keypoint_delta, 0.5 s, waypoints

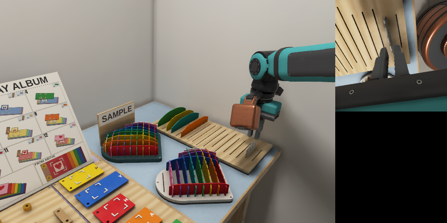R 290 404 687, 0 100 0, 76 0 -65, 12. Base. Camera 482, 1 44 90, 100 -3 0

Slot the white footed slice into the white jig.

R498546500502501500502501500 B500500500
